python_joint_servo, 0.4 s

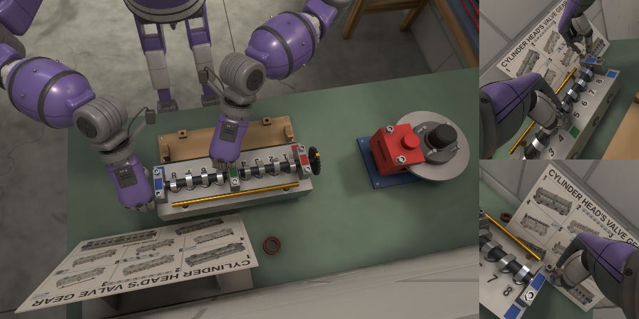R joints 104 32 -85 84 57 -65 50, 629 -96 162, 0 0 -100, 99 15 0, 8, tips 15 30 125, 15 64 126, 7 43 74, -10 40 66. L joints 99 40 -80 100 60 -63 37, 566 82 163, 0 0 -100, -90 44 0, 8, tips 15 -30 124, 15 -64 125, 6 -43 74, -10 -40 66. Torso joints 472. Base. Camera 843 52 868, -35 9 -93, 19 98 3
right.servo_j([1.812, 0.559, -1.485, 1.469, 0.992, -1.126, 0.866])
right.gripper.move(0.008)
right.move_thumb(0.015, 0.030, 0.125)
right.move_index(0.015, 0.064, 0.126)
right.move_middle(0.007, 0.043, 0.074)
right.move_ring(-0.010, 0.040, 0.066)
left.servo_j([1.724, 0.702, -1.388, 1.741, 1.046, -1.103, 0.642])
left.gripper.move(0.008)
left.move_thumb(0.015, -0.030, 0.124)
left.move_index(0.015, -0.064, 0.125)
left.move_middle(0.006, -0.043, 0.074)
left.move_ring(-0.010, -0.040, 0.066)
torso.move(0.472)
base.move(0.000, 0.000, 0.000)

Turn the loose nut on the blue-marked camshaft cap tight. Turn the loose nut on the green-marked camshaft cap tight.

right.servo_j([1.825, 0.495, -1.511, 1.488, 0.963, -1.158, 0.953])
right.move_thumb(0.015, 0.030, 0.124)
right.move_index(0.015, 0.063, 0.125)
right.move_middle(0.006, 0.043, 0.074)
right.move_ring(-0.010, 0.041, 0.065)
left.servo_j([1.719, 0.762, -1.376, 1.699, 1.105, -1.061, 0.537])
